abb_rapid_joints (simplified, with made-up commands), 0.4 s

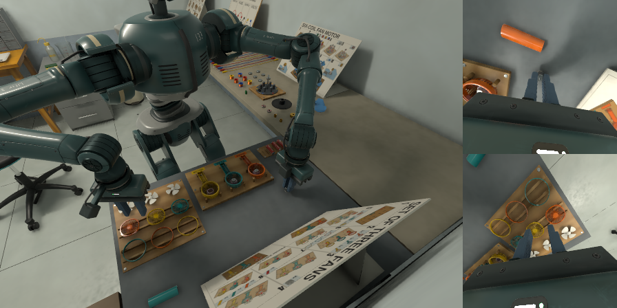R joints 112 84 -122 129 -95 80 -93, 325 -339 92, 0 0 -100, -67 -74 0, 32. L joints 92 16 -117 75 -80 65 136, 520 77 14, 0 -1 -100, 98 -18 0, 11. Torso joints 379. Base. Camera 730 -356 592, -54 48 -69, 67 74 -2
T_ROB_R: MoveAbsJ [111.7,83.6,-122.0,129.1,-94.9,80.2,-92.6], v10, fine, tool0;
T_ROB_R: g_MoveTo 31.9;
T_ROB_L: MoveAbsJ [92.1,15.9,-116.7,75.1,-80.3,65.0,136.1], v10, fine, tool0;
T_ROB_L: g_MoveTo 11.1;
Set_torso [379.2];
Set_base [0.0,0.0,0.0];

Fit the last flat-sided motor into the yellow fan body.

T_ROB_L: MoveAbsJ [94.0,16.6,-116.0,76.5,-79.5,66.6,136.4], v20, fine, tool0;
T_ROB_L: g_MoveTo 0.0;
